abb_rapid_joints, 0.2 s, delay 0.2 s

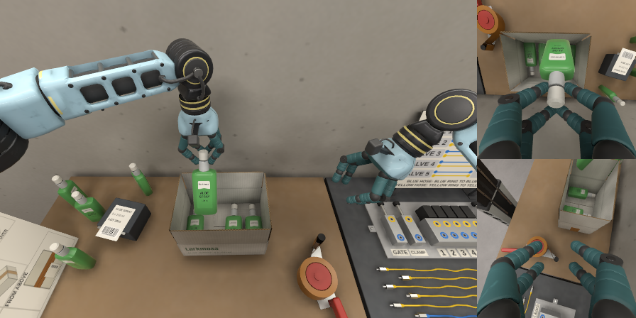R joints 29 61 -17 111 100 -102 23, 401 -250 347, -13 49 -86, 97 26 0, 40, tips 19 -28 131, 19 28 131, -19 28 131, -19 -28 131. L joints 98 27 -94 88 -80 91 152, 490 84 363, -5 0 -100, -3 100 0, 18, tips 18 17 130, 19 -17 131, -19 -5 129, -19 5 130. Torso joints 919. Base. Head 0 49. Camera 133 -1 756, 66 0 -75, 0 -100 0
T_ROB_R: MoveAbsJ [28.8,60.7,-17.2,111.0,99.8,-102.0,22.8], vmax, fine, tool0;
T_ROB_R: g_MoveTo 40.3;
T_ROB_R: Set_thumb [18.8,-28.0,131.0];
T_ROB_R: Set_index [18.6,28.5,131.4];
T_ROB_R: Set_middle [-18.6,27.6,130.6];
T_ROB_R: Set_ring [-18.6,-28.1,131.2];
T_ROB_L: MoveAbsJ [98.1,27.4,-93.9,88.2,-80.1,91.3,152.2], vmax, fine, tool0;
T_ROB_L: g_MoveTo 17.8;
T_ROB_L: Set_thumb [18.4,16.8,129.9];
T_ROB_L: Set_index [18.6,-17.2,130.5];
T_ROB_L: Set_middle [-18.6,-5.0,129.5];
T_ROB_L: Set_ring [-18.6,4.8,129.6];
Set_torso [918.6];
Set_base [0.0,0.0,0.0];
Set_head [0.0,48.7];

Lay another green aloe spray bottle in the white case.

T_ROB_R: MoveAbsJ [28.9,60.5,-17.3,110.8,99.7,-102.1,22.7], vmax, fine, tool0;
T_ROB_R: g_MoveTo 40.0;
T_ROB_R: Set_thumb [18.8,-28.3,130.8];
T_ROB_R: Set_index [18.6,28.4,131.5];
T_ROB_R: Set_middle [-18.6,27.8,130.7];
T_ROB_R: Set_ring [-18.6,-27.7,130.8];
T_ROB_L: MoveAbsJ [95.3,27.4,-95.7,88.5,-82.6,88.1,152.2], vmax, fine, tool0;
T_ROB_L: g_MoveTo 3.1;
T_ROB_L: Set_thumb [18.5,-2.6,121.1];
T_ROB_L: Set_index [18.6,14.7,112.6];
T_ROB_L: Set_middle [-18.6,22.3,110.8];
T_ROB_L: Set_ring [-18.6,-22.5,110.8];
Set_base [-0.2,0.0,0.0];
Set_head [-0.1,48.7];
